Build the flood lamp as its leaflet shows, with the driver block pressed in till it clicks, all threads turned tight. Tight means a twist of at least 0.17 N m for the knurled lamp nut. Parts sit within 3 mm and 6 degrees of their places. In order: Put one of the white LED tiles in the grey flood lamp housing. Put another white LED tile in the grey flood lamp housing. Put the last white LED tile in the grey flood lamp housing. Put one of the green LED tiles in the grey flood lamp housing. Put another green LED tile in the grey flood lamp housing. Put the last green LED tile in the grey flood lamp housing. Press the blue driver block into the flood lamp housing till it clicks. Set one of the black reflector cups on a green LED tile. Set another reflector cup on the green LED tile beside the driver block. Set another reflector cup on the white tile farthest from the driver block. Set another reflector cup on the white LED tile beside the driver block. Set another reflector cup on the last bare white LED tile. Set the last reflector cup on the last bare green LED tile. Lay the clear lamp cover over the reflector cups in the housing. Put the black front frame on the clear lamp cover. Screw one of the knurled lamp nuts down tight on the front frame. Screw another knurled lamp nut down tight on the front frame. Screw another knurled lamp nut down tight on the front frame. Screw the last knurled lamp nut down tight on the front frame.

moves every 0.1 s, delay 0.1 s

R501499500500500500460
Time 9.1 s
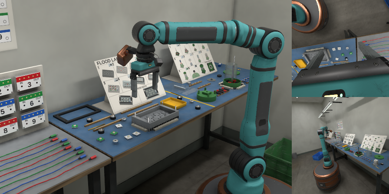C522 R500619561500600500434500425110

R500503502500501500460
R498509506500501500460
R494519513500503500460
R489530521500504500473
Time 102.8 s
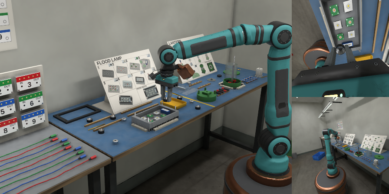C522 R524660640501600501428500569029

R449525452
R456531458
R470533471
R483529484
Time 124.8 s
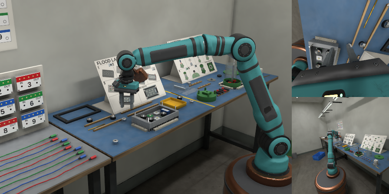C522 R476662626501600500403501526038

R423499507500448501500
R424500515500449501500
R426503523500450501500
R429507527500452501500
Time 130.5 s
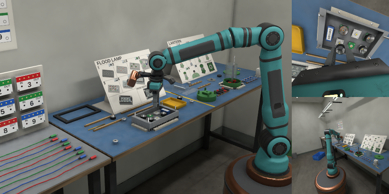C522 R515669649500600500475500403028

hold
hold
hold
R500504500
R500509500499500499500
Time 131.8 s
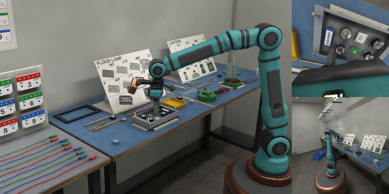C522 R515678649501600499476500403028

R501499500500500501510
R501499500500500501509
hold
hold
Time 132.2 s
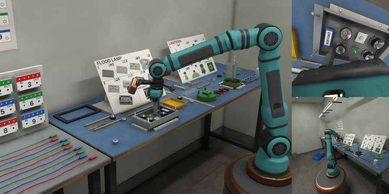C522 R515678649500600499476500403038

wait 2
R502490500
R502481501500499500500
R505467506
R509458515500497500500
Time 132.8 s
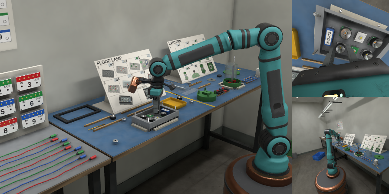C522 R515676649500600499476499403037

R517460530500495500500
R525467545500492500500
R531478556500491500500
R534487561501490500500
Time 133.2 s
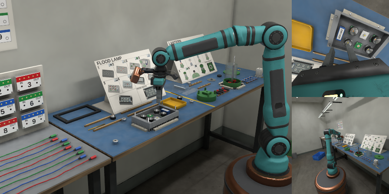C522 R520664658500600499481499402037

R534493563501489500500
R535497563501489500500
R535498564501489500500
R536498564501489500500
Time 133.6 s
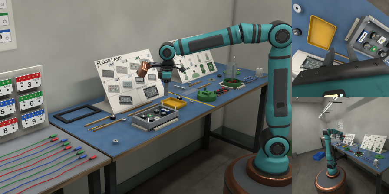C522 R530662677500600499493499400037

R536499564501489500500
R536500564501489500500
R535504564501489500500
R534509562501490500500
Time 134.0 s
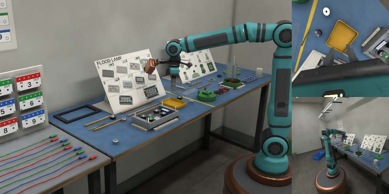C522 R540662696500600500504500400037

R530518555500491500500
R525528544500493499500
R517530529500495499500
R509528516
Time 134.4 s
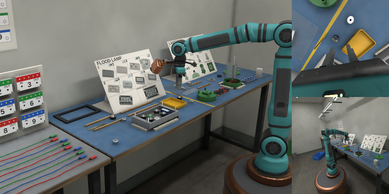C522 R549668713500600499514499401037

R505518506
hold
hold
hold
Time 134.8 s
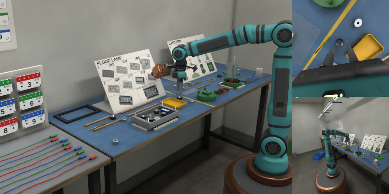C522 R551674716501600500515500401037

hold
R501506501501500501504
R502514502
R502523502
R502527502
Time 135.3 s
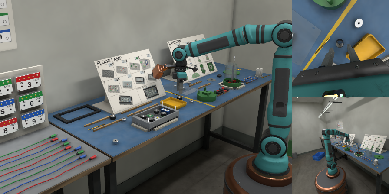C522 R551676716500600500515500401041

R502525501
R502520500
R502512500
hold
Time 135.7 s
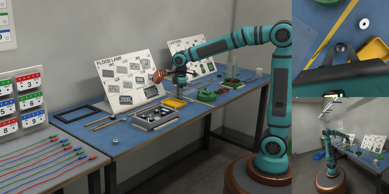C522 R551684716500600501515501401041

R501502500
hold
hold
hold
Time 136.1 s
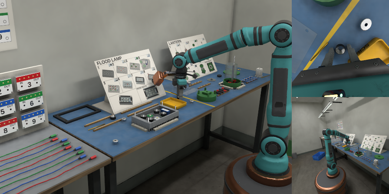C522 R551686716500600501515501401041

R501499500500500500460
R501499500500500500460
R501498500500500500470
hold
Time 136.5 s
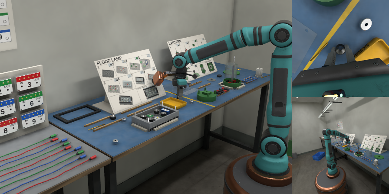C522 R551686716500600501515501401028

hold
hold
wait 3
R501490500
R500479499
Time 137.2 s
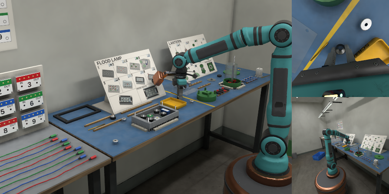C522 R551685716500600501515501401028

R500461497
R498448492
R492443478500501500500
R485447462500502500500
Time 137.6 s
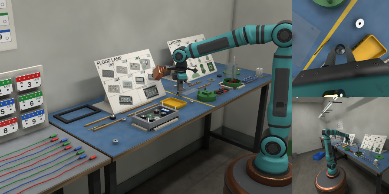C522 R551675715500600501515501401028

R478461446500503500500
R474475436499503500500
R472487430499503500500
R471493428499503500500
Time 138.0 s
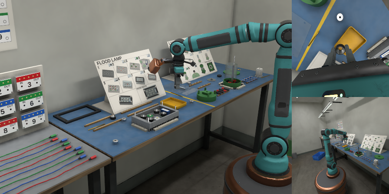C522 R544663700500600501512501401028

R470497427499503500500
R470499427499503500500
R470499427499503501500
R470499427499503501500
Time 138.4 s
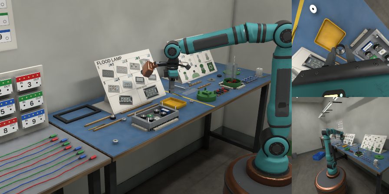C522 R535662678501600501509501400028

R470500427499504501500
R470500427
R470502427499504500500
R471505428499503500500
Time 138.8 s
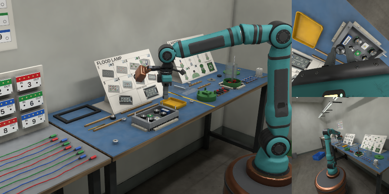C522 R525662656500600501506501400028

R473514433499503500500
R477522441499503500500
R484527459
R491526477
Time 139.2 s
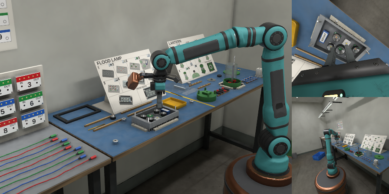C522 R517666636501600501502501400028

R497519491
hold
hold
hold
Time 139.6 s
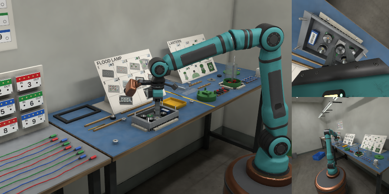C522 R515672632500600500502500400028

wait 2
R502504500
R502510500
R502514500
R501514500500500501500
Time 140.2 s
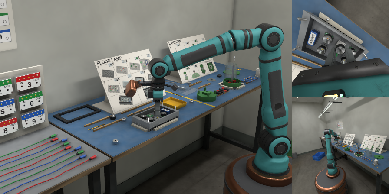C522 R515673632500600500502500400028

R501511500
R501508500
hold
hold
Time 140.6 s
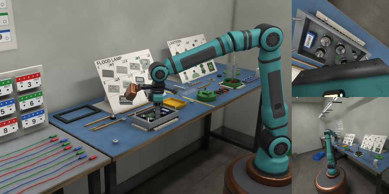C522 R515677632500600500502500400028

hold
hold
R502499500500500500510
hold
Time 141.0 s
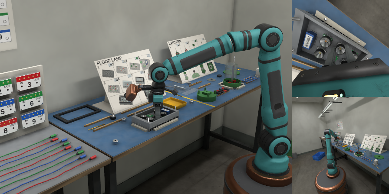C522 R515678632500600500502500400028

hold
R501498500
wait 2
R501490500
R500480500
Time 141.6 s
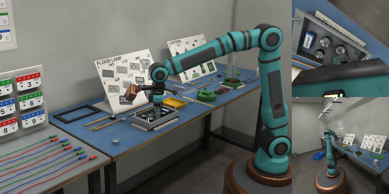C522 R515678632500600500502500400038

R492465502500502500500
R481457505500504500500
R463459509500507500500
R447468513500510500500
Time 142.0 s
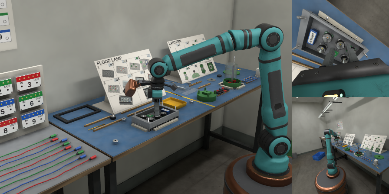C522 R513671632500600500500500400038

R435480515500513500500
R429489517500514500500
R427495517500515500500
R427499518500515500500
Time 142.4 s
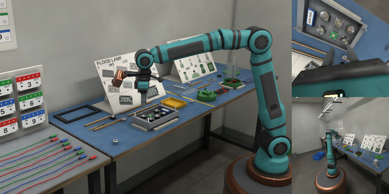C522 R496663636500600500488500401038

R427503517500515500500
R429508518500514500500
R436518515501512501500
R446527513501510501500
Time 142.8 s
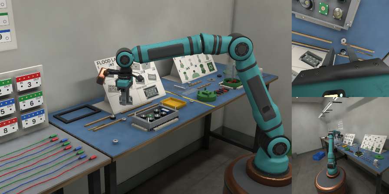C522 R473663642501600500473500404038

R464531509501507501500
R481528505
R494519502
hold
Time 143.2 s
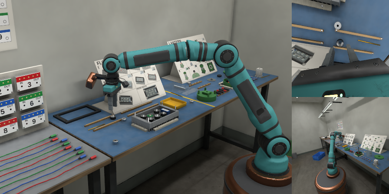C522 R459671645500600500465500406038

hold
hold
hold
hold
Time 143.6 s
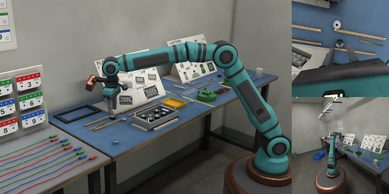C522 R459675645500600500464500407038

R502504500499505500500
R503511500499509500500
R503520501499512500500
R504525501500511500500
R503524501
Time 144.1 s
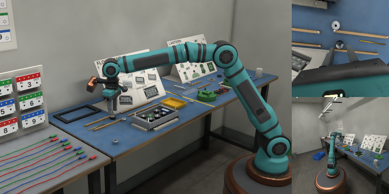C522 R459677645500600500459500409038

R502520500500504500500
hold
R501505500
hold
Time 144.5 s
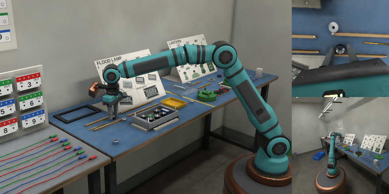C522 R459685645500600500452500412038

R502499500
hold
hold
R501498500500500500461
hold
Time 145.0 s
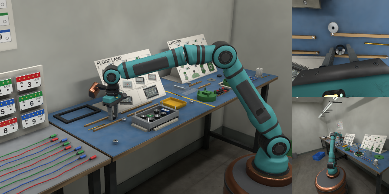C522 R459685645500600500452500412038

hold
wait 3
R501491500
R501481500
R503465500
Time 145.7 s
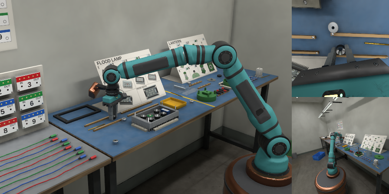C522 R459685645500600500452500413028

R506452500500499501500
R519446498500497500500
R534448496500495500500
R550459494500493500500
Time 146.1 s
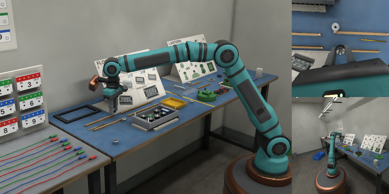C522 R460676645500600500452500412028

R561470493500491500500
R568483493500489500500
R571492493500489500500
R572499492500489500500
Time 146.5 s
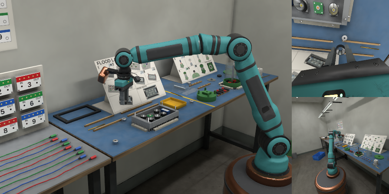C522 R474664643500600500459500409028

R571504492500489500500
R565512493500490500500
R555520494500491500500
R537524496
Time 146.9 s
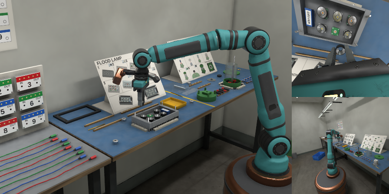C522 R498664641500600500471500404028

R521523498
R509516499
hold
hold
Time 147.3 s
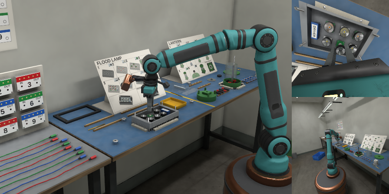C522 R507671640500600500476500403028

hold
hold
R501504501501500500500
R502510501
R502513501
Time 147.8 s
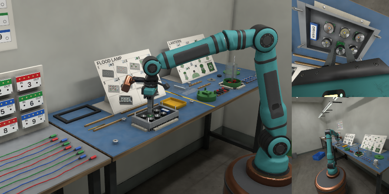C522 R507672640500600500476500403028

R502513500
R501510500
R501508500
hold
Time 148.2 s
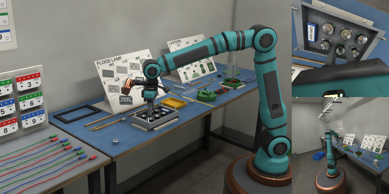C522 R507677640500600501476500403028

hold
hold
R501499500
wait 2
R501499500500500500510
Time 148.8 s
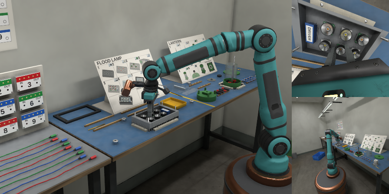C522 R507678640500600501476501403028

hold
hold
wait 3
R502489500
R502479501
